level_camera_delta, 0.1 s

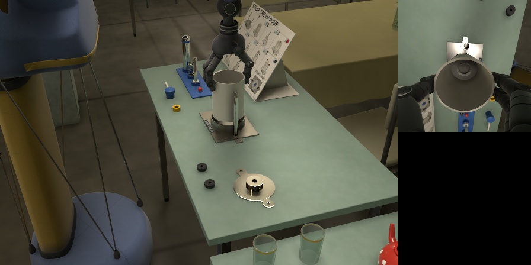R 79 697 1374, -1 100 0, -96 0 -27, 103, tips 0 -65 177, 15 60 178, -15 61 178. Base. Camera 876, -2 55 84, 100 3 0

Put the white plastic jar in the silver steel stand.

R500504499500500500486t500531498i500474498m500474498 B500500500
